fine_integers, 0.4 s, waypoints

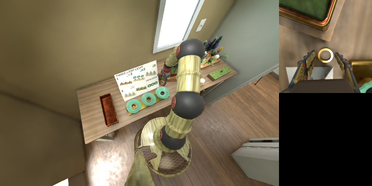R 586 -208 27, 1 -1 -100, -97 -26 0, 68. Base. Camera 43 175 901, 46 -10 -88, -21 -98 0
58552,-20756,2662,24951,-19084,130,6836,0,0,0

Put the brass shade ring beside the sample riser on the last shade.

58504,-20766,2688,24972,-19101,203,4836,-4,0,0
